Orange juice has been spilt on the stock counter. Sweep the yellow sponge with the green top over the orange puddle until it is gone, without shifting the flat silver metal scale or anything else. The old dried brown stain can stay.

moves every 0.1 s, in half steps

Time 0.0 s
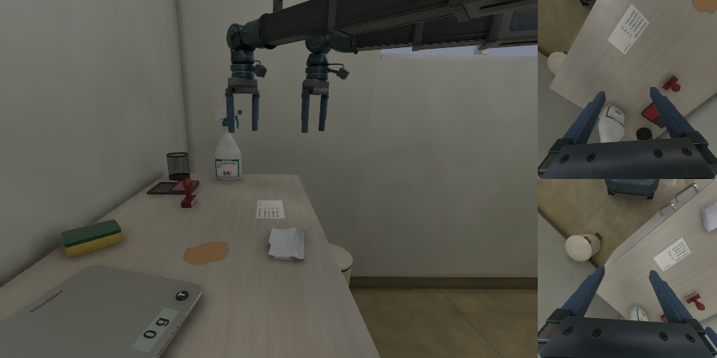C517 R535520442499600501429500429080e558457430 L483520438500600500429500430080e500457419

R502496500 L502496500
R509496494 L491496488500494502500
R521496486 L474496471502482501500
R538496478 L456496447503468503500
R551496473 L439496429503458505500
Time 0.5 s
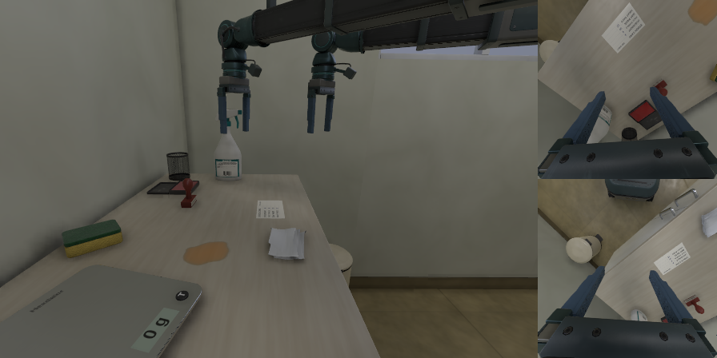C517 R541520438499600501429500429080e562457428 L475520431498600501442500419080e496457414

R558496469 L428496419503452505500
R558496467 L424496418504450507500
R558496467 L424496418502450508500
R558496469 L426494418502450508500
R558496469 L426494418502450508500
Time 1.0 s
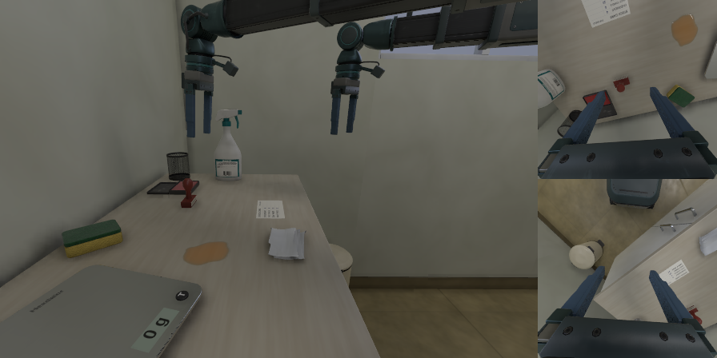C517 R554520431499600501429500429080e577457419 L456520411492600502480500402080e482457395

R558496469 L427494415500450508500
R558498469 L425494416498450507500
R558498469 L426494418498450507500
R558498467 L426494418498450509500
R560498466 L427494415498450509500
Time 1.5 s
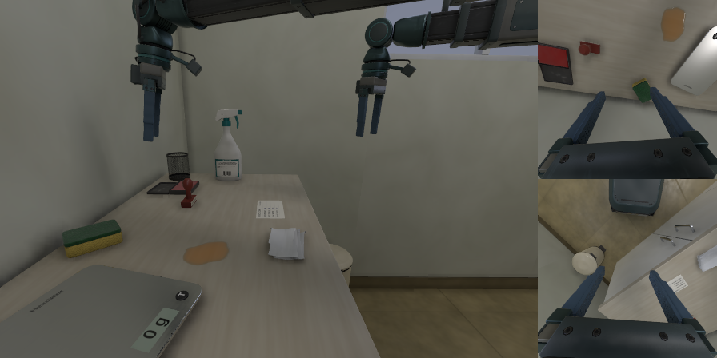C517 R571520422499600501429500429080e592457411 L433519387486599495531500405080e467457379

R560498468 L427494415498450507500
R558498469 L427494415498450507500
R549498473 L438494427495456505500
R536498481 L455494445497468505500
R522498490 L476494469497482503500
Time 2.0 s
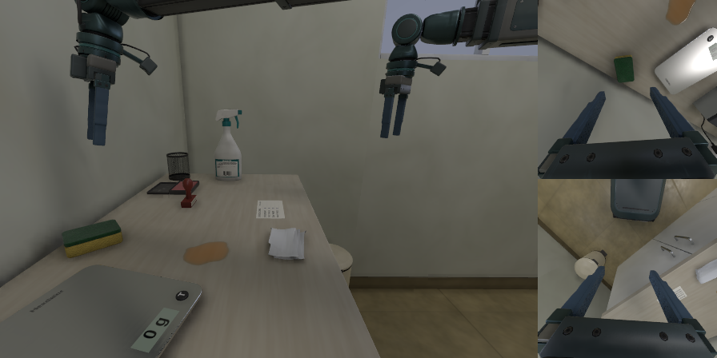C517 R583520415499600501429500429080e605457403 L417519368484598487564500424080e451457367

L493494487499492502500
hold
hold
hold
hold
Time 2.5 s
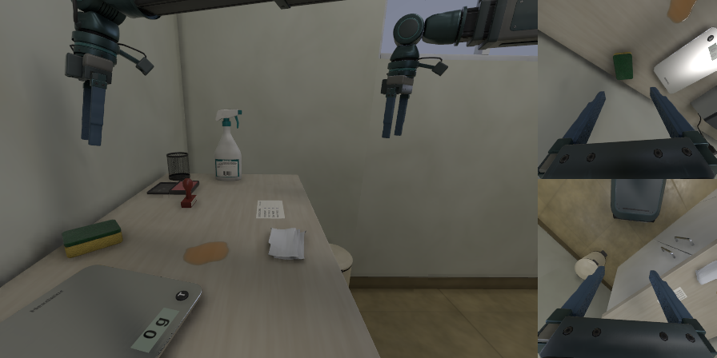C517 R584520415499600501429500429080e606457403 L416519368484598487566500425080e450457366

L502498500
R502506500e498508500 L502504500e498508500
R502518500e498520500 L502516500e498520500
R502532500e498534500 L502530500e498534500
R502542500e498540500 L502542500e498540500
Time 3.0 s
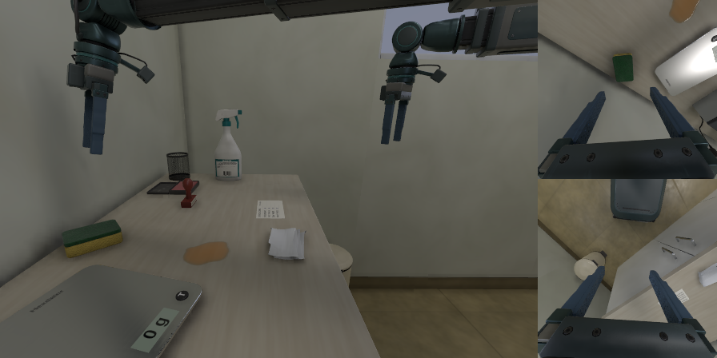C517 R583525415499600501429500429080e606461403 L416524368484598487566500425080e450461366

R502552500e498544500 L504550499e495544497
R502554500e498544500 L504554499e495544497
R504554499e498544500 L502552500e496544499
R504556499e498544500 L502554500e496544501
R502554500e498544500 L502552500e498544500
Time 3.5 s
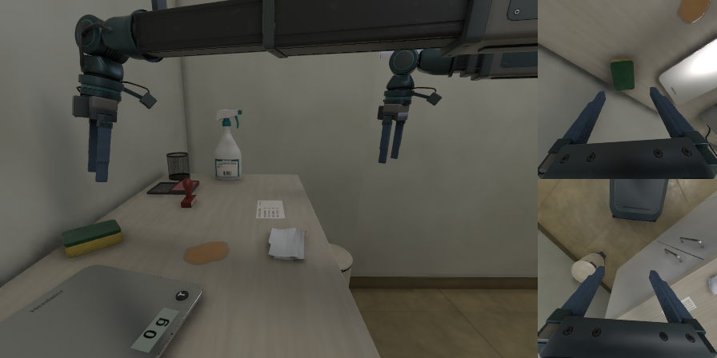C517 R584538415499600501429500429080e606474403 L416537368485598487566500425080e449474366

R502554500e496544501 L502552500e498544500
R502556500e498544500 L502552500e498544500
R502554500e499544502 L502552500e498544500
R502554500e499544502 L502550500e498544500
R502554500e498544500 L502552500e498544500
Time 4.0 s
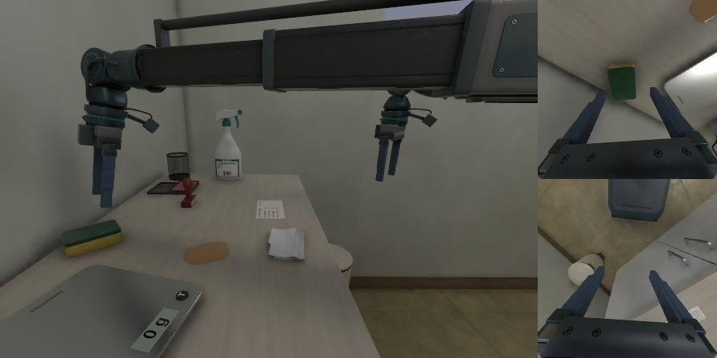C517 R583550415499600501429500429080e606486403 L416549368485598487566500425080e449486366

R502550500e498544500 L504548501e500544502
R502542500e498544500 L504538501e503544503
R504526499e499528502 L502524500e501528504
hold
hold
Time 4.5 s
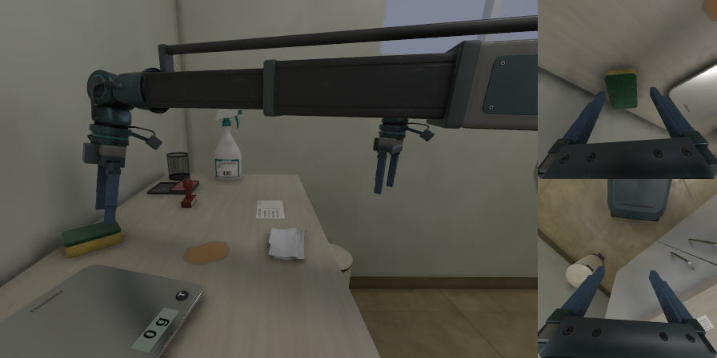C517 R584558415499600501429500429080e606495403 L416556368484598487566500425080e450495366

hold
hold
L477496491
L455496485
L464498488
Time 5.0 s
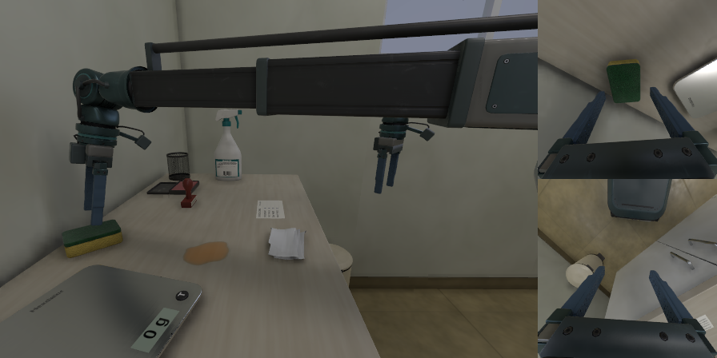C517 R584557415499600501429500429080e606495403 L410556366484598487566500425080e445495365

hold
R502498501
hold
hold
hold
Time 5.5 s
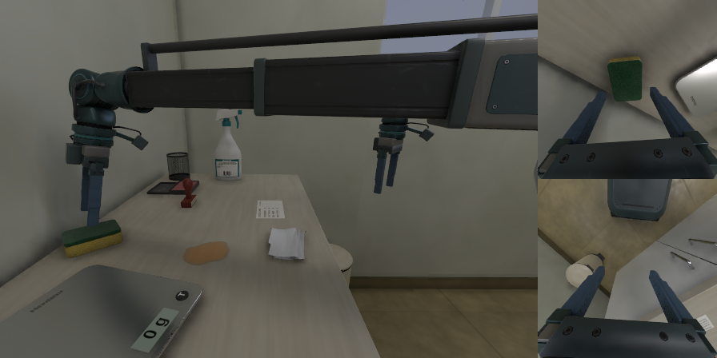C517 R583558415499600501429500429080e606495403 L410556366484598487566500425080e443495364

R502502500 L502500500
R502514500e498518500 L502514500e498518500
R502532500e498534500 L502530500e498534500
R502546500e498542500 L502544500e498542500
R502548500e498546500 L502548500e496546501
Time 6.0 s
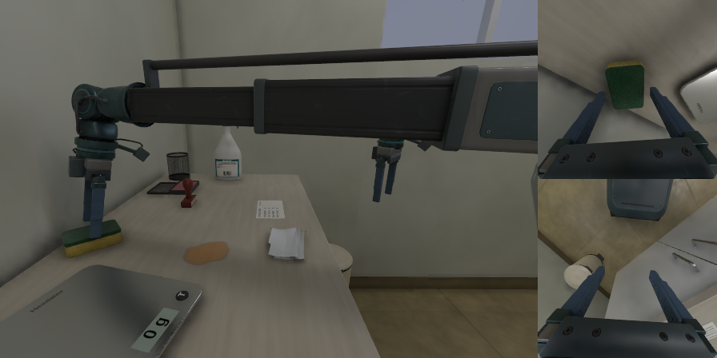C517 R583565415499600501429500429080e606501403 L410564366484598487566500425080e443501364

R502544500e498544500 L502542500e498544500
R504532499e498534500 L502530500e500534502
hold
R502498500
hold
